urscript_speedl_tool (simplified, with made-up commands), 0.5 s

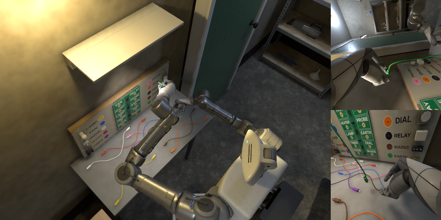R 147 1416 911, -39 77 -51, -79 0 62, 13, tips 15 30 135, 17 71 136, 7 47 80, -11 43 71. L 42 1051 861, -43 46 78, -82 17 -55, 0, tips 17 -39 135, 17 -62 136, 7 -48 67, -11 -47 60. Base. Camera 1492, 5 83 55, 100 -6 0

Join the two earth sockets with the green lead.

right: speedl(in_tool([0.006, 0.018, 0.058, 0.00, 0.00, 0.00]), a=5)
right: rq_move(224)
right: set_thumb([0.000, 0.000, 0.000])
right: set_index([0.000, 0.000, 0.000])
right: set_middle([0.000, 0.000, 0.000])
right: set_ring([0.000, 0.000, 0.000])
left: speedl(in_tool([0.073, 0.014, 0.037, 0.00, 0.00, 0.00]), a=5)
left: rq_move(255)
left: set_thumb([0.002, 0.001, 0.000])
left: set_index([0.000, 0.000, 0.000])
left: set_middle([0.000, 0.000, 0.000])
left: set_ring([0.000, 0.000, 0.000])
set_base([0.000, 0.000, 0.000])
